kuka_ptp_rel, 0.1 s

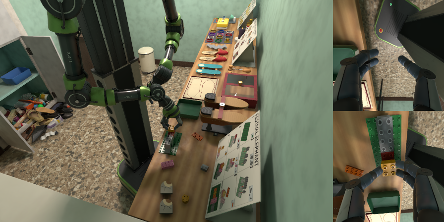R joints -54 -19 104 -21 -53 -144, 279 8 96, -5 -2 -100, -90 -44 5, 25, tips 0 -20 144, 12 22 146, -12 22 146. L joints -62 -41 114 40 -82 73, 61 109 93, 0 0 -100, -94 -35 0, 43, tips 0 30 146, 12 -30 147, -12 -30 147. Torso joints 816. Base. Camera 803 -517 869, -54 52 -66, 74 67 -8

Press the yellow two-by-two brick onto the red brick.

R: PTP_REL {A1 -0.23, A2 0.00, A3 -0.11, A4 -0.42, A5 -0.04, A6 0.32}
R: GRIP(10.1)
L: GRIP(42.5)
